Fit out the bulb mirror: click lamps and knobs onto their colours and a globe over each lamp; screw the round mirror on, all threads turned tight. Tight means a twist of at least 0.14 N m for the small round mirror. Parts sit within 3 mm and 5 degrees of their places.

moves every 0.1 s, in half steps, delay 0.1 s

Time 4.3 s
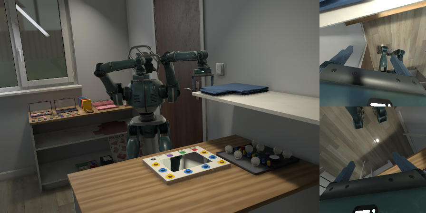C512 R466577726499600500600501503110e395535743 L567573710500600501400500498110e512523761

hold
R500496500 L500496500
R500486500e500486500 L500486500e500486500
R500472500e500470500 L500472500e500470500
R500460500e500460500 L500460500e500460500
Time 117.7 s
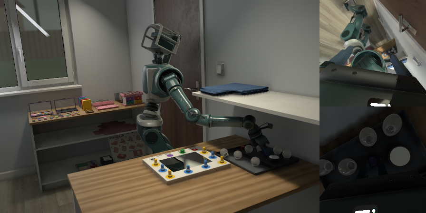C512 R639649609549587510520500402022e544601636 L502552837522582447589461477110e529485806

R408468497500510500500e400522480
R389470497502512500500e387520486
R383470498502512500500e387518496
R385470498502512500500e396518508
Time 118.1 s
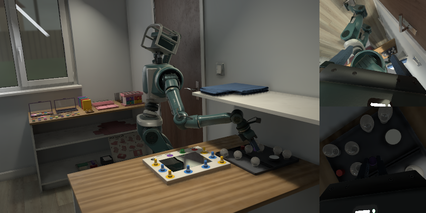C512 R621641609550586506512500401022e524604632 L502552837522582447589461477110e529485806

R383470496502514502500e401516516
R383472496500514502500e404514525
R383476496500512500500e406512533
R384486494502512500500e411510542
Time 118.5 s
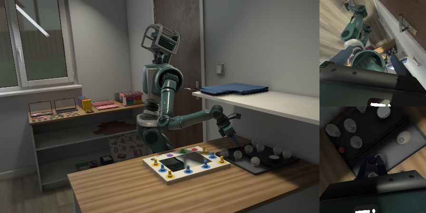C512 R595634608550586501502500400022e501608635 L502552837522582447589461477110e529485806

R394498495502512502500e421508545
R428518498500508502500
R466532499500504500500
R490524499
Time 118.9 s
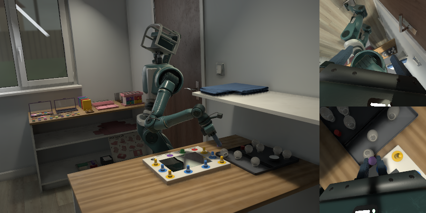C512 R574633607550587497494500400022e485610644 L502552837522582447589461477110e529485806

hold
R498502500
hold
hold
B500505500
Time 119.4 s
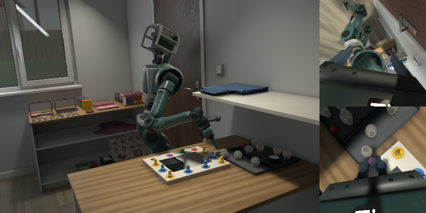C512 R572637607550587497494500400022e484611646 L502552837522582447589461477110e529485806

B499513500
B499521500
R500498502 B499526500
B499526500
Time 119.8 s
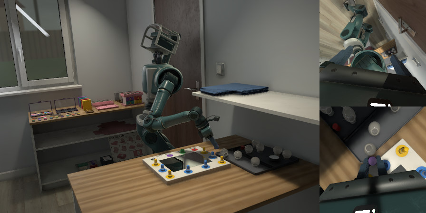C512 R571637612550587497494500400022e483611651 L501552841522582447589461477110e528485811

B498522500
B499515500
hold
hold
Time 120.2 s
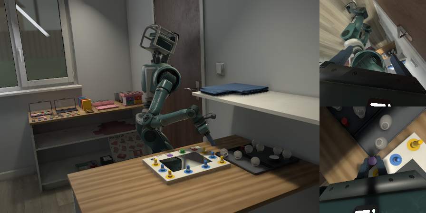C512 R569636621550586497494500400022e480611661 L499552852522581446589461477110e526485821

hold
hold
hold
hold
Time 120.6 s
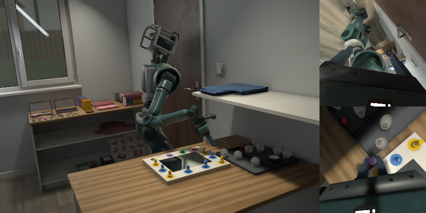C512 R569637621550587497494500400022e480611661 L499552851522582447589461477110e526485821

hold
R492484499
R478468499500502500500
R442480498500508500500
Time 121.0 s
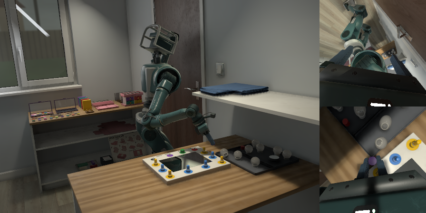C512 R568634621550586497494500400022e480610660 L499552851522582447589461477110e526485821

R408498497500512500500
R387504496500512500500
R385506496502512500500e438494568
R384508494502512500500e444492569
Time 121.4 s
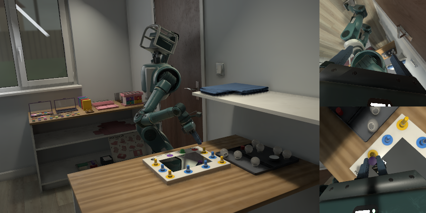C512 R547633620550586492485500401022e468609669 L499552851522582447589461477110e526485821

R384508494500512502500e446486567
R385506496500512502500e452482566
R383506496500514500500e459480565
R388506494500514500500e466480558
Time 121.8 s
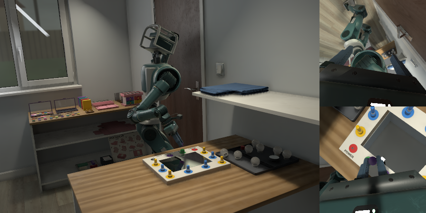C512 R521635619549587488476500403022e456606685 L499552851522582447589461477110e526485821

R398508496500512500500e473482549
R428514498e485490532
R462520499500504502500
R486514498
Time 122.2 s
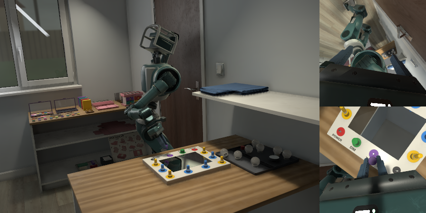C512 R502637618548586484469500405022e450603696 L499552851522581447589461477110e526485821

R498506500
hold
hold
hold
R517504496
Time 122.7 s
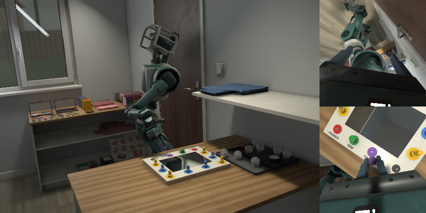C512 R501638618547587484468500405022e450603697 L499552851522582447589461477110e526485821

R532510490
R536518489
R529524492
R515522494
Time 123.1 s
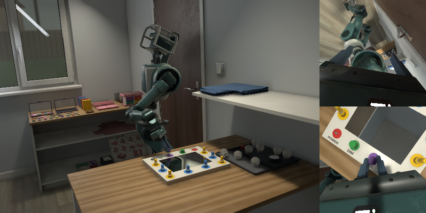C512 R507641617547587484468500405022e452604694 L499552851522582447589461477110e526485821

R504518499
R500516500
R500518502
hold
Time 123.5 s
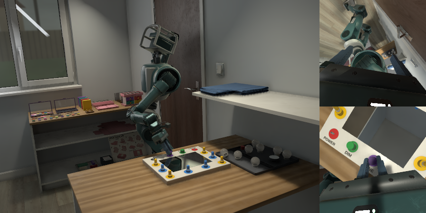C512 R509645616547587484468500405022e454606693 L499552851522581447589461477110e526485821

R500504502
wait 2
R500514502502500502500
R497522504503500505500
R497530506
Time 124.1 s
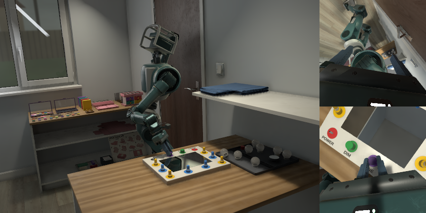C512 R509646616547587483468499405022e454606694 L499552851522581446589461477110e526485821

R495538505505502505500
R495538505
R495538505
hold
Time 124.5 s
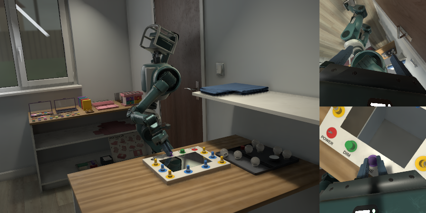C512 R509646616547586483468499405022e454606694 L499553852522581446589461477110e526485821

hold
R497524504505500505500e508510503
R500512502504500503500
R500504500
R500498500502500500500
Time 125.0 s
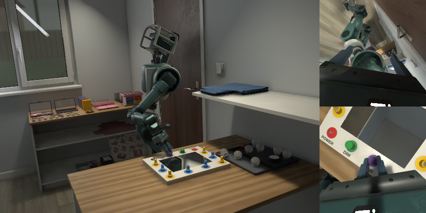C512 R509646616547587484468500405022e455607694 L499552851522581447589461477110e526485821

R500496500
hold
hold
R500500500500500500500
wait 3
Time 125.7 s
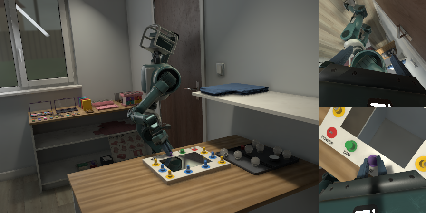C512 R509646616547587484468500405022e454607694 L499552851522582447589461477110e526485821

R500500500500500500512
hold
hold
hold
R500498500
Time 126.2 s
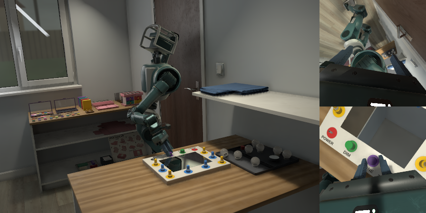C512 R509646616547587484468500405034e454607694 L499552851522582447589461477110e526485821

R504480501
R510460503
R542460514500498500500
R583476528500494498500
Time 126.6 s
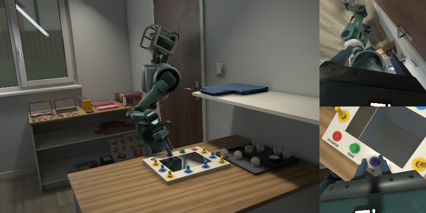C512 R511641617547587484468500405034e453606692 L499552851522582447589461477110e526485821

R608488535500492498500e532526474
R615496540500492500500e541532469
R615500540500492500500e545530464
R615500540500490500500e552528461
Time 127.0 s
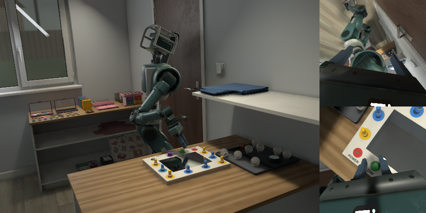C512 R534638625548587487474500404034e459610687 L499552851522582447589461477110e526485821

R615500540500490500500
R617500541500492498500
R617500541500492498500
R615500540500492500497
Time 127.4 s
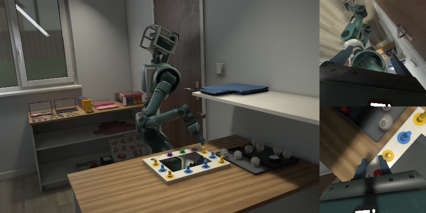C512 R560638634549586490480500402034e472616678 L499552851522582447589461477110e526485821

R614502538500492500500e588520460
R616502535500492500500e596518465
R616504524500492500500e598508465
R621506513500490498500e602500466
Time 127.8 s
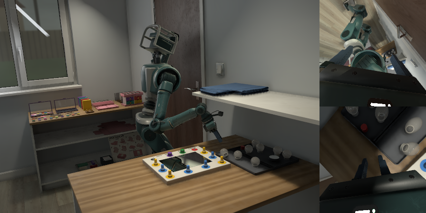C512 R586639642549587493486500401031e491620669 L499552851522581446589461477110e526485821

R617512498500492498500e599494470
R609516485500492500500e594488475
R581518485
R546522490500496498500
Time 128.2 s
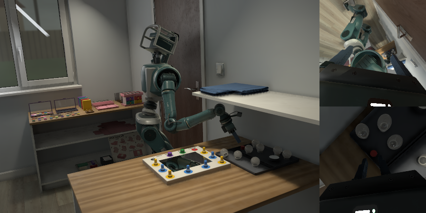C512 R611641641549587496492500400031e514619662 L499552851522581447589461477110e526485821

R521518497
R506508499
hold
hold
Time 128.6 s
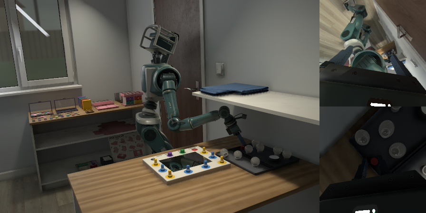C512 R616644640550587497494500400031e519618661 L499552851522582447589461477110e526485821

R500500500
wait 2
R500484500500504500500
R500470500500510500500
R500478498500522500500
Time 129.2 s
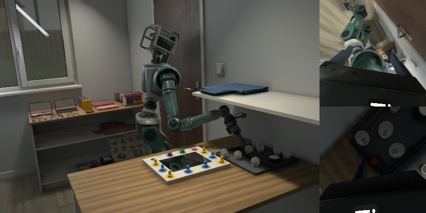C512 R616642640550586496491500400031e519618661 L499552851522582447589461477110e526485821

R500494498500536500500e507504509
R500502498500546500500e500498498
R499504496500548500500e500490486
R498504498500548500500e503488482
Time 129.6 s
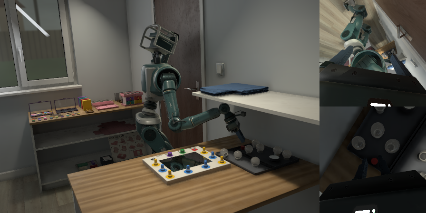C512 R615641640547587482464500407031e520618661 L499552851522582447589461477110e526485821

R498504498500548500500e508486483
R498504498500546500500e513484482
R498506498500542500500e515482482
R498512500500530500500e512490490
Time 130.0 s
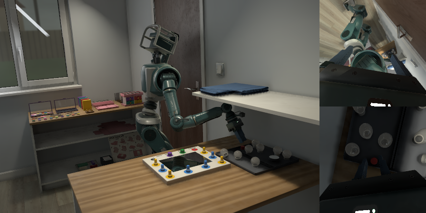C512 R615642639537587467433500425031e522615658 L499552851522582447589461477110e526485821

R498518500500518500500e505496497
R500514500500508500500e501494494
Re498490488
hold
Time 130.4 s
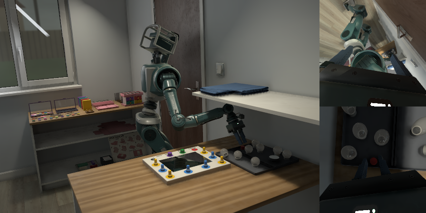C512 R615644639533587462425500434031e523613656 L499552851522582447589461477110e526485821

Re498490488
hold
hold
R500512500e497496495
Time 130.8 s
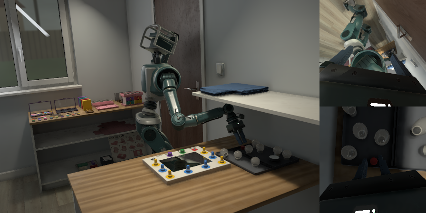C512 R615644639533587463425500434031e523611653 L499552851522582447589461477110e526485821

R500524502e495494493
R500528500e495494491
R498524500500500500497e495494491
R500514500e497492492
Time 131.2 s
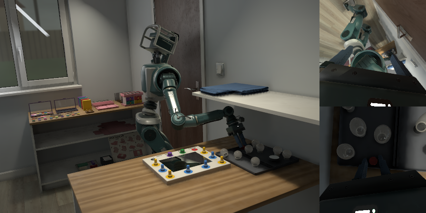C512 R615649639533587463425500434031e523610652 L499552851522581447589461477110e526485821

R500506500e499490490
Re499492492
hold
hold
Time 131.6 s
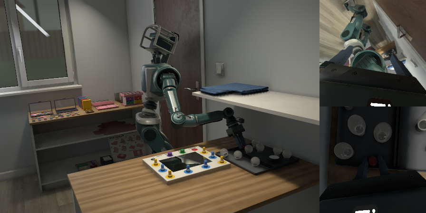C512 R615650639533587463425500434028e522608650 L499552851522582447589461477110e526485821

R500500500500500500482
hold
Re499490490
hold
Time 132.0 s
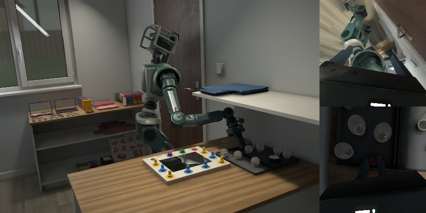C512 R615650639533587463425500434022e522608650 L499552851522582447589461477110e526485821

hold
R500500500
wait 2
R494480497500498500500e495480481
R483464494500494500500e481458463
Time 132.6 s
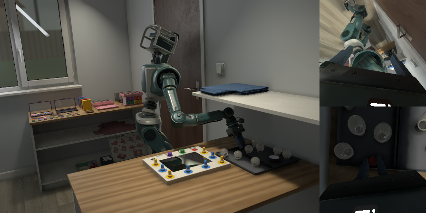C512 R615650639533587463425500434022e522607649 L499552851522582447589461477110e526485821

R452464485500486500500e443458460
R423474475500476500500e405472472
R405476470502472500500e381476485
R398474467502470500500e375476501
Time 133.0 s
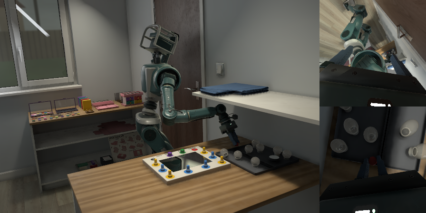C512 R602643635538587468435501424022e510599641 L499552851522581447589461477110e526485821

R393476471500468502500
R387478474498468502500
R387482484500468500500e379498560
R383488496500468500500e390528592
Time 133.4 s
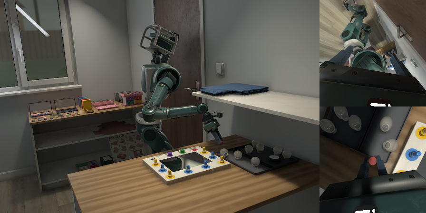C512 R578637629545587478456500410022e482594644 L499552851522582447589461477110e526485821

R384496506500468500500e410544610
R385500514500468502500e429542619
R386502520500470502500e445536617
R392504523502470502500e461528606
